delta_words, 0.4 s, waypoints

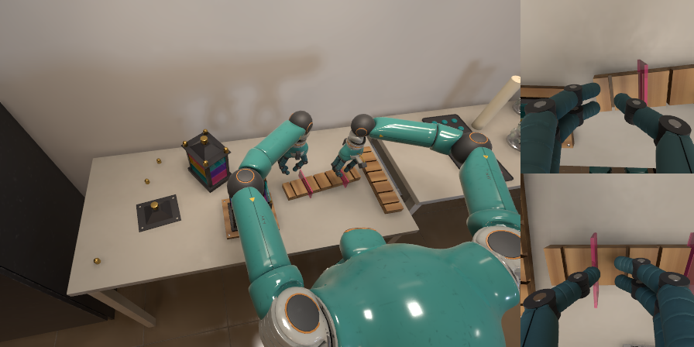R 342 858 656, 0 100 -1, -93 -1 -38, 15, tips 0 -16 145, 12 16 146, -12 16 147. L 141 843 648, -1 100 0, 99 1 17, 14, tips 0 16 145, 12 -16 146, -12 -15 146. Base. Camera 953, 2 80 59, 100 -3 0

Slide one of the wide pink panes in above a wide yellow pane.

R right 16 down 7 away 10 cw 3 close 1t500500500i500499500m500500500 L right 52 down 26 away 9 ccw 10t500500500i500500500m500500500 B500500500
